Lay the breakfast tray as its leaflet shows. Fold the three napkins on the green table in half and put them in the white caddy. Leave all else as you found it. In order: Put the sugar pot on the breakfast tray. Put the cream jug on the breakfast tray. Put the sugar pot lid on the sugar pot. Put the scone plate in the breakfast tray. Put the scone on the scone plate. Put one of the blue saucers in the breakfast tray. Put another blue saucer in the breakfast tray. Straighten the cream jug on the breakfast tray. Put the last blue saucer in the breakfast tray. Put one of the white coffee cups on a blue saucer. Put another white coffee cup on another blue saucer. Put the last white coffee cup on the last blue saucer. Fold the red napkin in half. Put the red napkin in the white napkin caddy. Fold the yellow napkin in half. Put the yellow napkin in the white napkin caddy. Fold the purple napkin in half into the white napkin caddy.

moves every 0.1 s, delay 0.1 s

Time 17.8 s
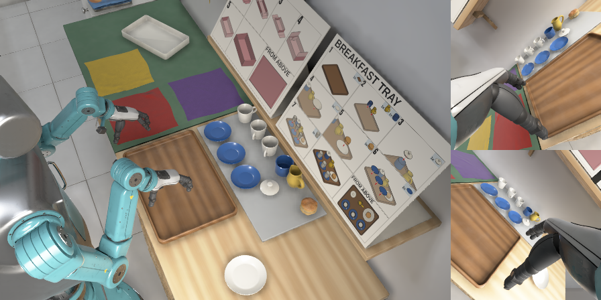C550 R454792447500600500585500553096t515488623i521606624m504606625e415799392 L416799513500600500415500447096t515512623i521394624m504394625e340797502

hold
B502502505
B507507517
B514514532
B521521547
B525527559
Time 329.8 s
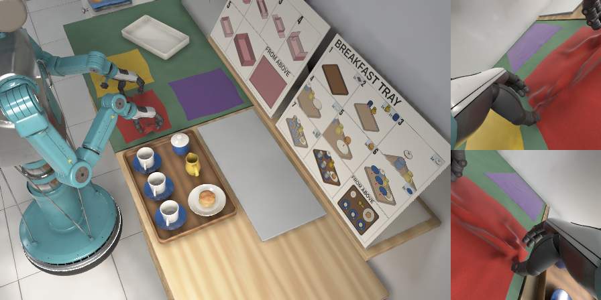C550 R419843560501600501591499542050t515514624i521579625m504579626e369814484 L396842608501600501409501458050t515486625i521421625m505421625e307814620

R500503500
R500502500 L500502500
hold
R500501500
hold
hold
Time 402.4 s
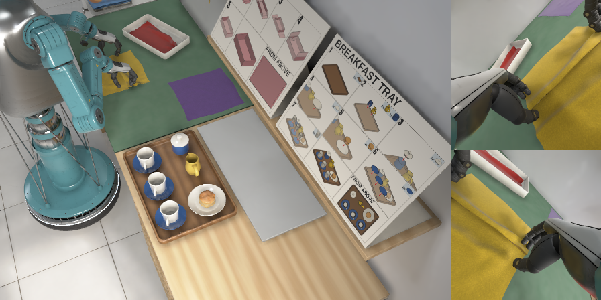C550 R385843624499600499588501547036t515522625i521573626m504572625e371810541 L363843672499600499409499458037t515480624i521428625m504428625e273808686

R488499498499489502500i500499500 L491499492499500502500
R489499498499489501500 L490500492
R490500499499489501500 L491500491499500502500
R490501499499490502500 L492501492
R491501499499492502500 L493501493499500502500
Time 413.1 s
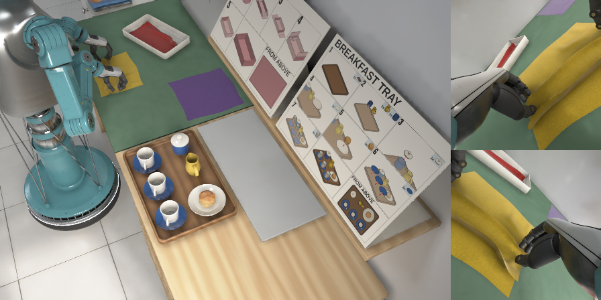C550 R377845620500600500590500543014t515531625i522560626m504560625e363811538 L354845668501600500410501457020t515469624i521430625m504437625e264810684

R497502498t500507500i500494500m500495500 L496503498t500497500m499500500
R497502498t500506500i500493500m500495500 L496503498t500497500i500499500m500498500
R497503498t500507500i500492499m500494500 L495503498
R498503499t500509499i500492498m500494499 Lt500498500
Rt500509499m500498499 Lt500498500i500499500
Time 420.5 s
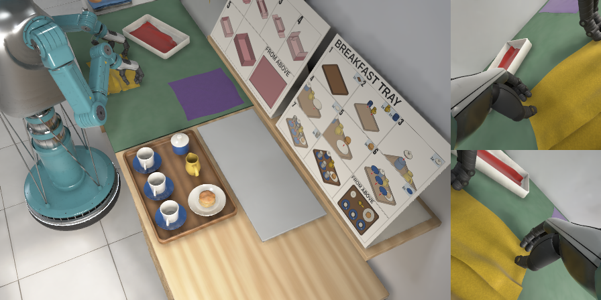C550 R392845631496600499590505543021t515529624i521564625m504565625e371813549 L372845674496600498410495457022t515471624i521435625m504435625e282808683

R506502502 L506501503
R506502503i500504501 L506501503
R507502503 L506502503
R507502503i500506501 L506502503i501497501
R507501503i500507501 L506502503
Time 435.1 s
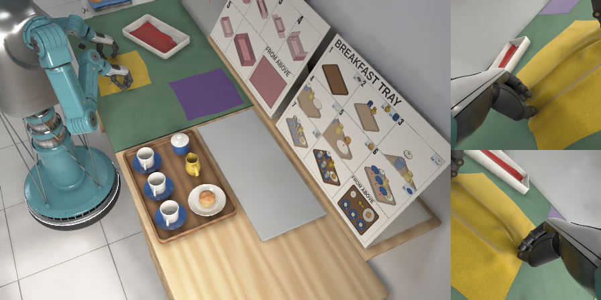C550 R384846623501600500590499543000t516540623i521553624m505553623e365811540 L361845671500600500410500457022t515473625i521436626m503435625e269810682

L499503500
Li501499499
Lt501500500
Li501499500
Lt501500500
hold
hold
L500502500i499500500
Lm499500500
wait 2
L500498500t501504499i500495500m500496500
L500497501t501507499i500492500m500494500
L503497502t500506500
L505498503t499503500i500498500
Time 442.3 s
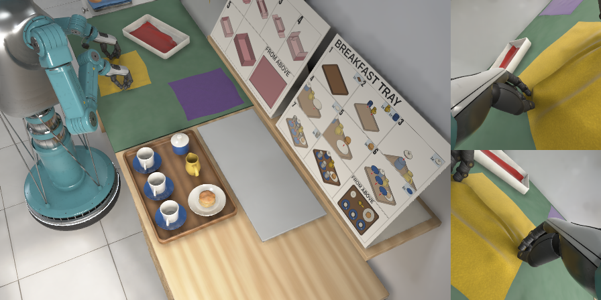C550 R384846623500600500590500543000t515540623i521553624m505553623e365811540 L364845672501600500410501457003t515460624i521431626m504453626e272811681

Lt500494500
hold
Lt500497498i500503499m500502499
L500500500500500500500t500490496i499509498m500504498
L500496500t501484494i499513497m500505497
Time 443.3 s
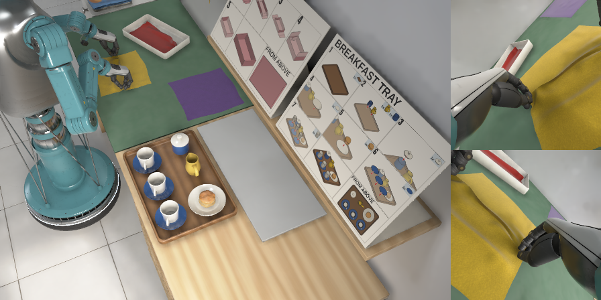C550 R384846623500600500590500543000t515540623i521553624m505553623e365811540 L364841672500600500410500457000t517448623i521438625m505455624e273810682

hold
Lt499499498i500503499m499497499
Lt499500499
Lt498504500i499500500m499496501
L501500500t498504500i500499500m500496501
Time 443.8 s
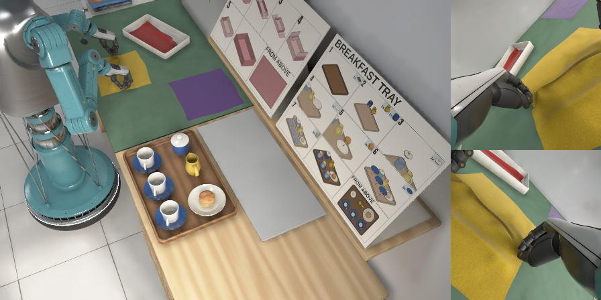C550 R384846623500600500590500543000t515540623i521553624m505553623e365811540 L364840672500600500410500457000t517449623i521439625m504454623e274810682

L505500499t498512501i500496500m500489502
L508500499t499523502i500492500m500483502
L509500499t499525502i500490500m500480502
L507500499t499519501m500484501
L504500499m500490500
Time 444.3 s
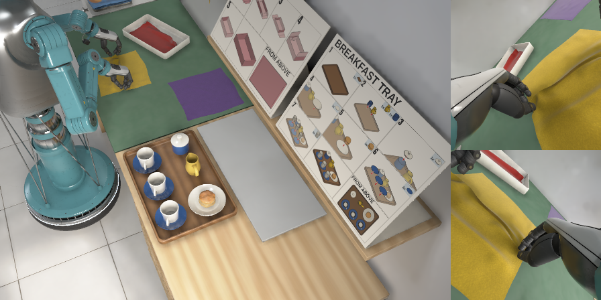C550 R384846623500600500590500543000t515540623i521553624m505553623e365811540 L366840672500600500410500457019t516469624i521431625m504438625e276810682

hold
hold
hold
L500500499t500501500m500499500
L500501498t500506500i500494500m500494500
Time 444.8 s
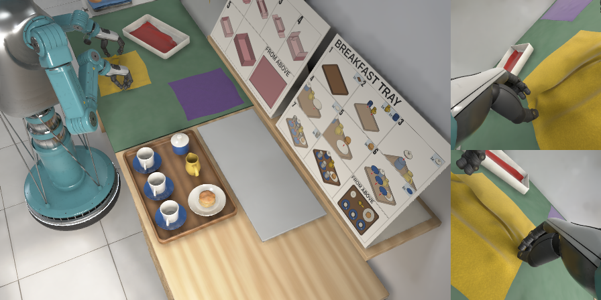C550 R384846623500600500590500543000t515540623i521553624m505553623e365811540 L367840671500600500410500457036t515479624i521427625m504428625e277810681

L500501497m500494500
L500502496500500499500
L501502496
L501503496
L500505498
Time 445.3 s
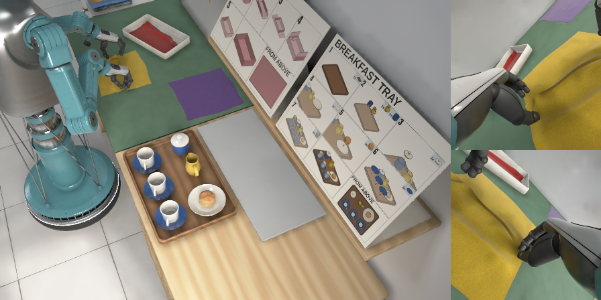C550 R384846623500600500590500543000t515540623i521553624m505553623e365811540 L368841670501600500410501457047t515484624i521422625m504422625e277810680

L500507499
L500507500
L500507500
L500506500
L500504501
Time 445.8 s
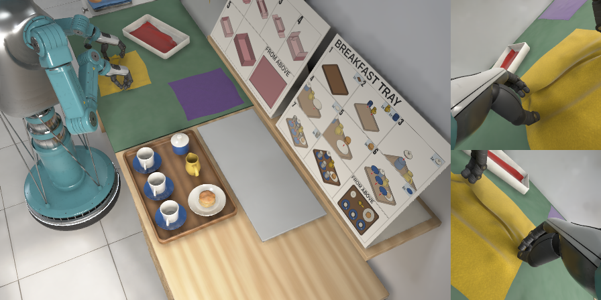C550 R384846623500600500590500543000t515540623i521553624m505553623e365811540 L368844669501600500410501457048t515484624i521422625m504422625e277811679

L500502500
hold
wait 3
L500501500
L500503501
L500503501
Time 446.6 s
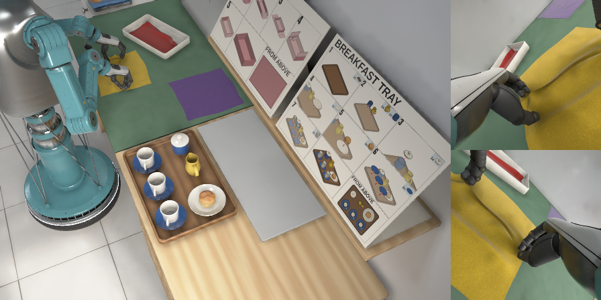C550 R384846623500600500590500543000t515540623i521553624m505553623e365811540 L368845669501600500410501457048t515484624i521422625m504422625e276811679

L500503500
L500503500
Lm500499500
Lt501500500
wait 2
Lt501497500i500502500m500502500
Lt501495500i500505500m500504500
Lm500505500
Li500504500
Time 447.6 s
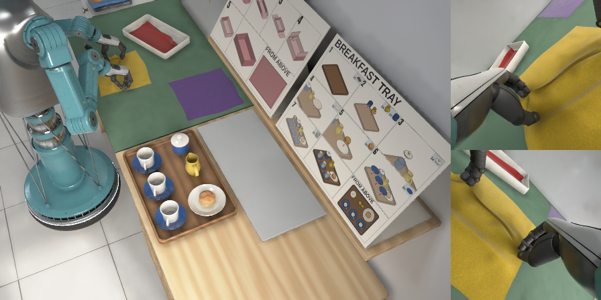C550 R384846623500600500590500543000t515540623i521553624m505553623e365811540 L368846669501600500410501457045t515485624i521425625m504424625e276811679

Li500504500m500505500
Lt501495500i500504500m500505500
Lt501499500i500504500m500505500
Li500504500m500505500
Li500504500m500505500
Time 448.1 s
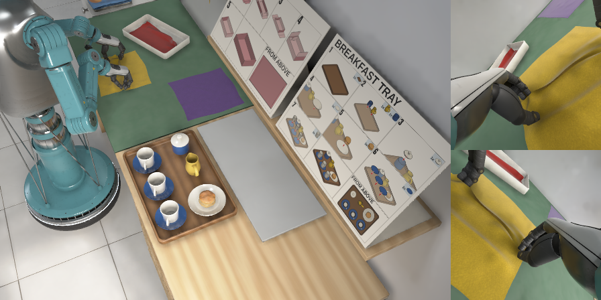C550 R384846623500600500590500543000t515540623i521553624m505553623e365811540 L368846669500600500410500457039t515484624i521431625m504430625e276811679

Li500504500m500505500
Li500504500m500505500
Li500504500m500505500
Li500504500m500506500
Li500504500
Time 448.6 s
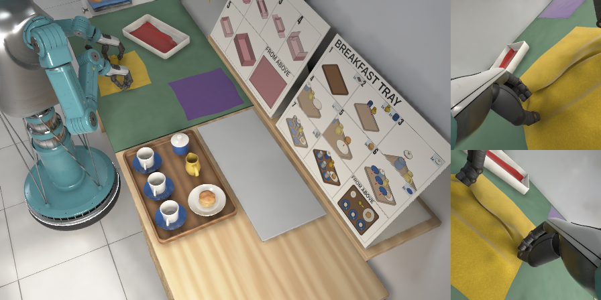C550 R384846623500600500590500543000t515540623i521553624m505553623e365811540 L368845669501600500410501457034t515485624i521437625m504435626e276811679

Lt500499500i500504500m500501499
Li500504500
Li500504500
Li500504500m500499500
L499503500i500505500
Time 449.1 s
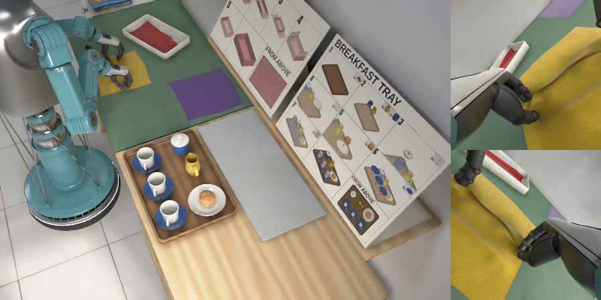C550 R384846623500600500590500543000t515540623i521553624m505553623e365811540 L368846669501600500410501457028t515483624i521442625m504436625e276811679

Li500505500
Li500506500
Lt500493500i500504499m500501500
Lt501487498i499507496m500503499
L498503499t501481497i499511495m500506499
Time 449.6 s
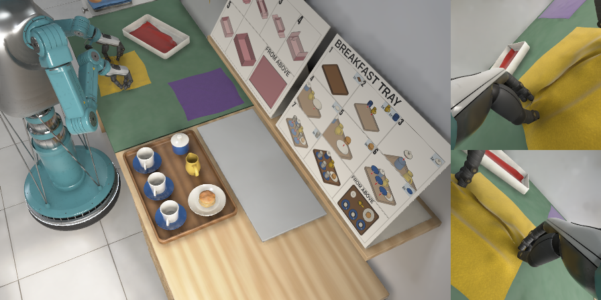C550 R384846623500600500590500543000t515540623i521553624m505553623e365811540 L368845670501600500410501457024t515480624i521446626m504436625e276811679

Lt501483496i499511495m500506498
Li499506498
L500502500t501492498i499505499m500504499
Lt501491498i499506499
Rt501511496 Lt501490498i500508498m500503500
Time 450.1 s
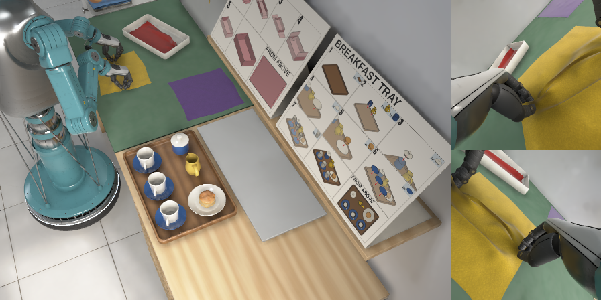C550 R384846623500600500590500543000t515540623i521553624m505553623e365811540 L368846669501600500410501457004t515468623i520453624m504444623e276811679

Lt501489498i500509497m500503500
Lt501488497m500504500
L500503501t501487497i498510496m500504500
Lm500504500
Lt502486496
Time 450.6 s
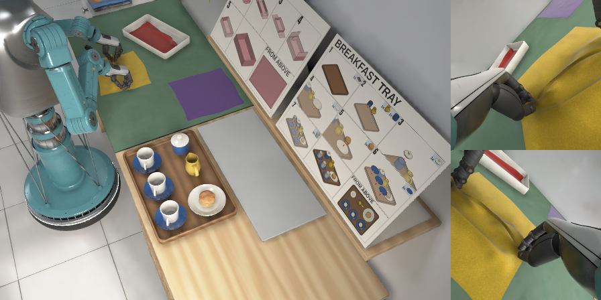C550 R384846623500600500590500543000t515541623i521553624m505553623e365811540 L368846669501600500410501457001t514467623i520454624m504448623e276811679

L499502501
Lt503486496
Lm500501499
hold
L500503501
hold
hold
hold
hold
hold
hold
L499502501
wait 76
R500499500
R500498500 L500500500
R501496501t502511496 L500498500
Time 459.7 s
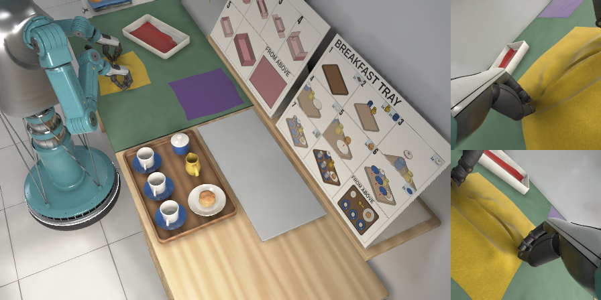C550 R384846623500600500590500543000t515541623i521553624m505553623e365811540 L368846669501600500410501457001t514467623i518453624m504450623e276811679

R501494501 L500496500
R500493501m500498500 L500494500
R500492500 L500493500
R501492501 L501493500
R501492501i499491497m500498499 L501494500
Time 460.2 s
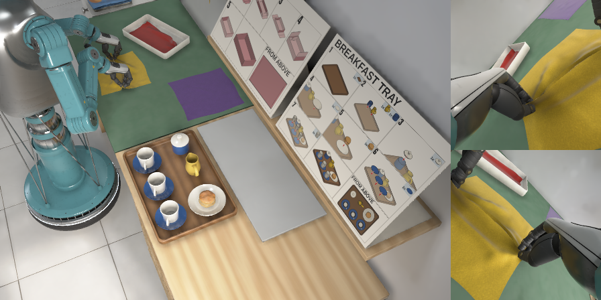C550 R384843623500600500590500543000t515541623i522553625m504553624e365812541 L368844669501600500410501457000t514467623i518453624m504450623e276811679

R501491501 L500493499
R501490501t502511496 L500491499
R502489501501500499500 L500490500
R503488502 L501490500
R504488502t502512496m500498499 L500490500
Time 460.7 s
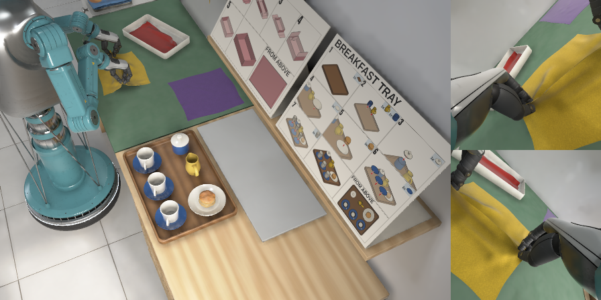C550 R384838624501600500590499543000t515541623i522552625m504552624e366812543 L368839669501600500410501457000t514467623i518453624m504450623e278811679

R504488502 L500489500
R503488501 L500489500501500499500
R503489501i499491496 L501491500
R502491501m500497499 L501493500
R502494501 L500495500
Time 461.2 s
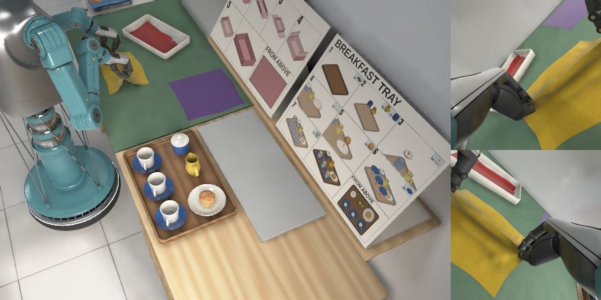C550 R386831625501600501590498543000t515541623i522552625m504552624e368813546 L368834669502600501410502457000t514467624i518453624m504450623e279810680

hold
hold
hold
hold
hold
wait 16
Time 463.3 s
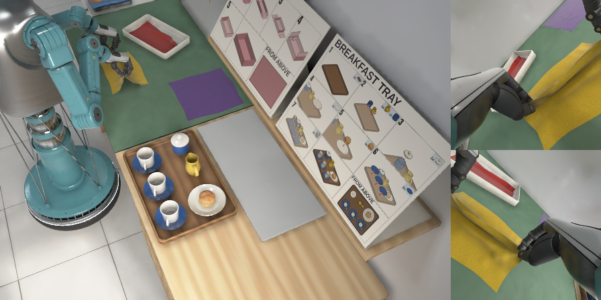C550 R387830625501600501590498543000t515542623i522552625m504552624e368813547 L368833669502600501410502457001t514467624i518453624m504450623e280810680

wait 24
R500498501500500499500 L501498500
R501496502 L501496501
R503493503 L502493502
R505490503501499499500 L503490503500499499500
R506486504e510499509 L504487504
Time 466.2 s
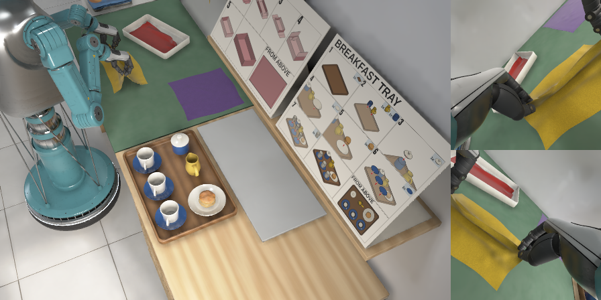C550 R388828626502600501590497544000t515542623i522552625m504552624e368813549 L369831670502600501410502457001t514467624i518453624m504450623e281810680

R506484505500499499500 L503485504500498499500
R506483507500498499500 L504483505501498499500
R507484508501498498500 L504483506501498498500
R508484509501498498500 L503484507501497498500
R508484511501497498500 L503484508501496499500
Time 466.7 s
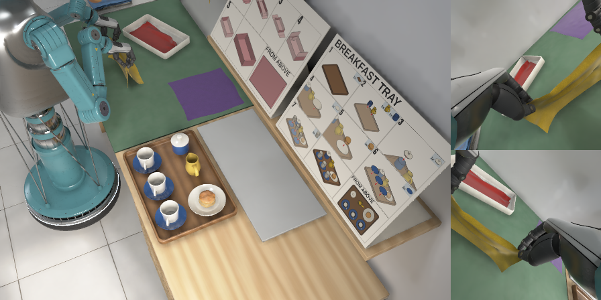C550 R391820629505600502589495546000t515542623i522552625m504552624e373813555 L371823672504600502412505454001t514467624i518453624m504450623e284808681

R509484514501495498500 L503483510501496499500
R510484516501494498500 L502484512501495498500e506494508
R511484517501494498500 L501485513501494498500e505491513
R510485518501494499500 L501486513501494498500e506489517
R511487519501494499500 L502487514501494499500e506491513
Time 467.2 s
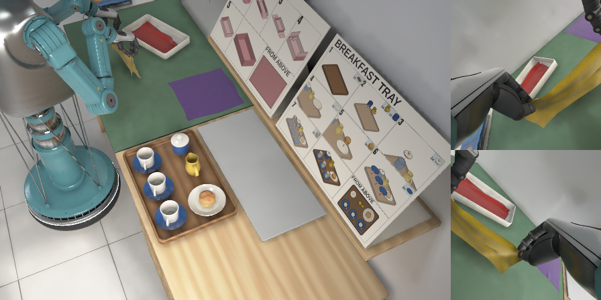C550 R396811637508600505584491554000t515542623i522552625m504552624e379812564 L372814678507600504416508446001t514467624i518453624m504450623e288805685

R511489521501493498500 L502489516501493499500e505494507
R511492524502493498500 L502493517501492499500
R512495526502492499500 L501496518501492499500
R513497527501492499500 L501497519501492499500
R513498527501492499500 L502498520501492499500
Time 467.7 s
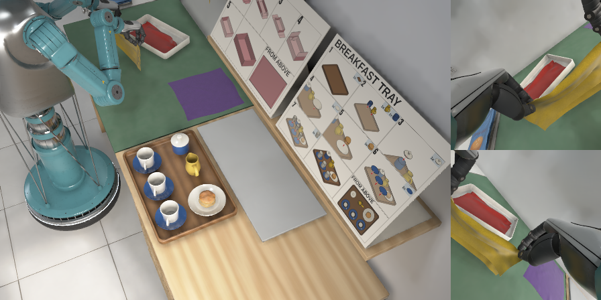C550 R402807649509599507576488564000t515542623i522552625m504552624e384809573 L372810687508599507424511436001t514467624i518453624m504450623e290802689

R512498528501492499500 L502499519501492499500
R511498528501492499500 L501498518501492499500
R510498525501492499500 L501498517501493499500
R509499521501493500500 L501499515501494499500
R507499515501495500500 L501499510501495500500
